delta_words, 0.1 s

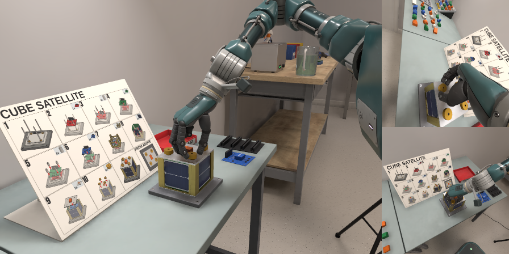R 1 292 702, 0 100 -1, -90 0 -43, 25, tips 15 27 124, 24 67 125, 6 67 125, -10 40 66, -22 39 59. Base. Camera 420, 0 31 95, 100 1 0

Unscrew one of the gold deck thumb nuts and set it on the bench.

R right 0 cw 16 close 1t500501500i500500500m500499500r500500500l501500499 B500500500
